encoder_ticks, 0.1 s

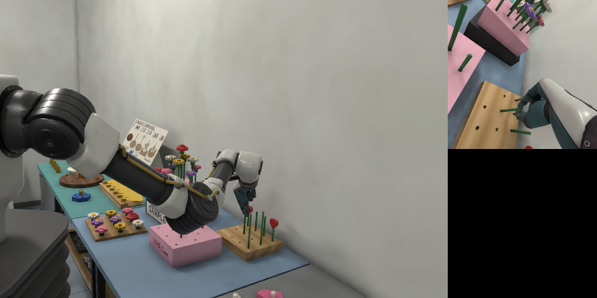R joints 30 43 69 45 -63 -35, 545 -569 110, 7 -25 -97, 97 26 0, 0, tips 15 38 124, 16 56 125, 6 44 69, -10 41 61, -22 40 55. Torso joints 362. Base. Camera -632 -452 587, 98 -3 -22, -2 -100 5
2386,2532,2836,2555,1332,1647,0,15,38,124,16,56,125,6,44,69,-10,41,61,-22,40,55,362,0,0,2048

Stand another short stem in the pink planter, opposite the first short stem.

2387,2548,2874,2563,1298,1667,0,15,41,123,16,53,124,6,44,69,-10,41,61,-21,40,55,362,0,0,2048
